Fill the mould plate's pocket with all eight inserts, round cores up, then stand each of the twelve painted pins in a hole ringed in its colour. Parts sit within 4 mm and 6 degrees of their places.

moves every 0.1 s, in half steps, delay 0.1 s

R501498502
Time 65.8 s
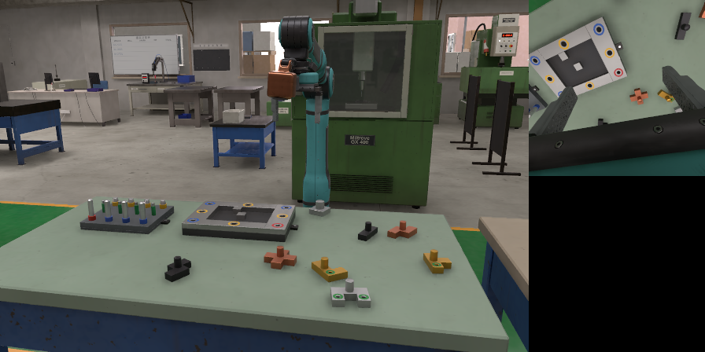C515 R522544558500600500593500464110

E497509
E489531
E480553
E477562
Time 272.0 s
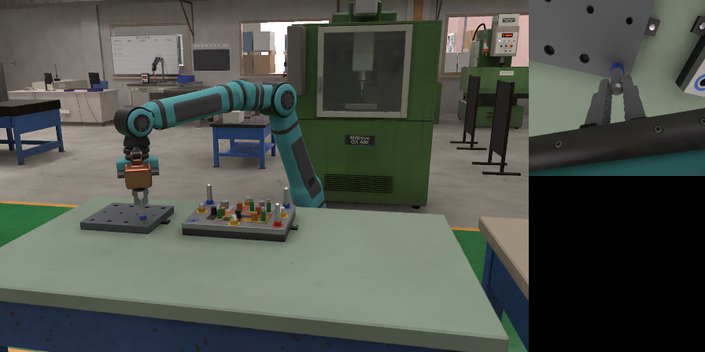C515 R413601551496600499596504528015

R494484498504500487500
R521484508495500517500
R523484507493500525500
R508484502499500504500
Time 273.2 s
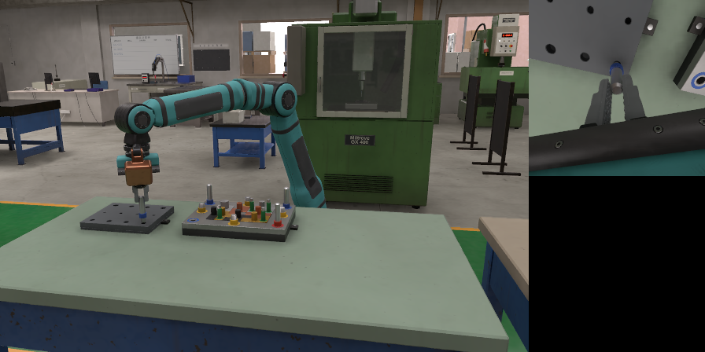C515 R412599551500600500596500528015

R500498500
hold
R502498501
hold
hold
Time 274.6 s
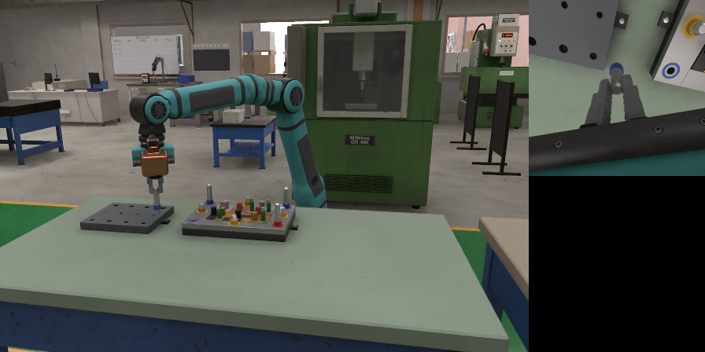C515 R426592549500600500596500528015

R601498490
R586502492
R562506495
R542508498
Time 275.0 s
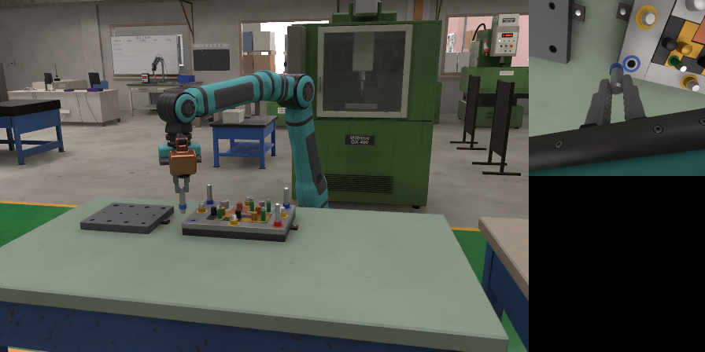C515 R444591547500600500596500528015

hold
R508502500
hold
hold
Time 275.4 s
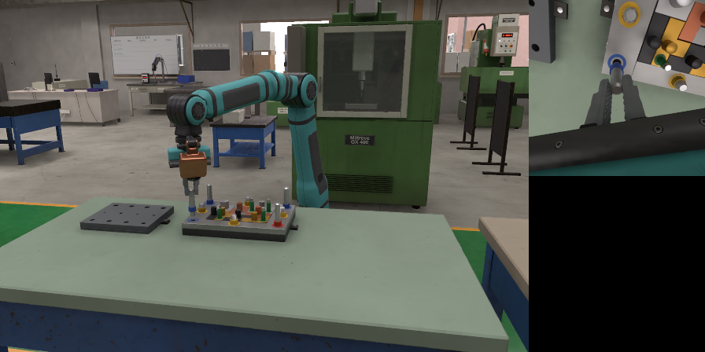C515 R449593547500600500596500528015

hold
hold
R504494501
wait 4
R501502502
R501508502
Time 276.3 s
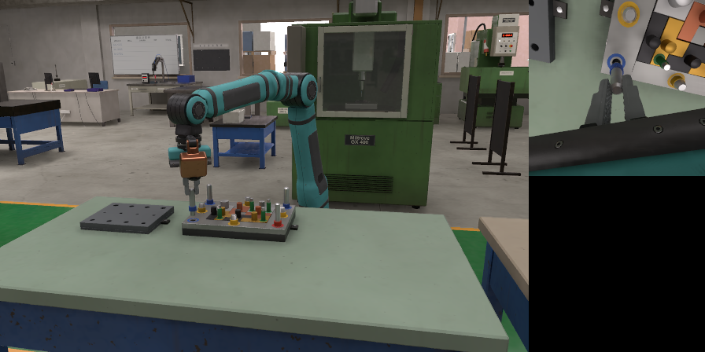C515 R449593547500600500596500528015

R501512502
R502512501
R502512501
R502512501
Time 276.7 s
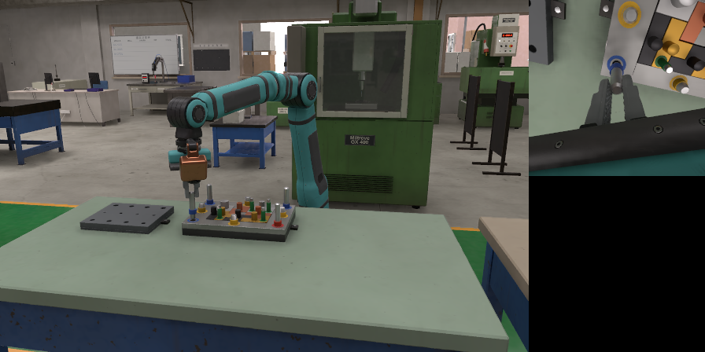C515 R449595547500600500596500528015

R501512502
R501512502
R502512501
R502510501
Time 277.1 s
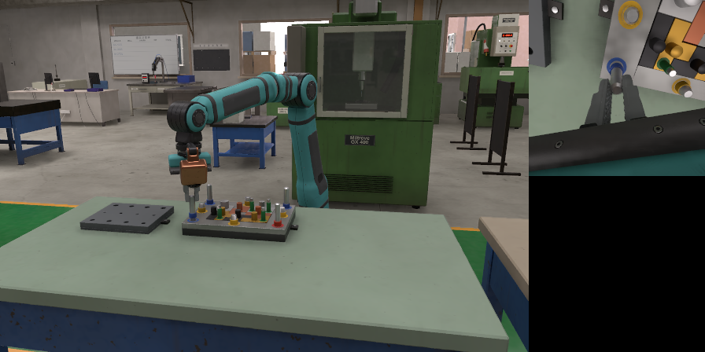C515 R449598547500600500596500528015

R502508501
hold
hold
hold
